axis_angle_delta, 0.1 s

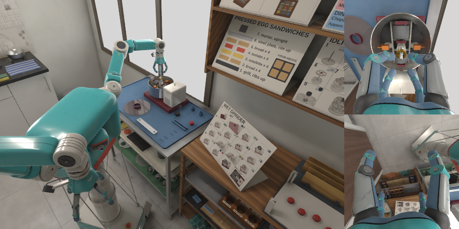R 314 -367 396, 0 0 -100, 0 100 0, 126, tips 0 -73 123, 72 0 123, 0 72 123, -72 0 123. L 177 773 237, 1 0 -100, -21 98 -1, 42, tips 0 28 123, 27 0 123, 0 -27 123, -27 0 123. Base. Camera 667 -666 1035, -21 75 -63, 96 27 0

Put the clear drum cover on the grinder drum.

right position: 0.0 0.0 0.0; index: 0.0 0.0 0.0; ring: 0.0 0.0 0.0
left position: -0.1 0.1 0.4; gripper: 4.2; thumb: 0.0 0.0 0.0; index: 0.1 0.0 0.0; middle: 0.0 0.0 0.0; ring: 0.0 0.0 0.0
base: 0.0 0.0 0.0
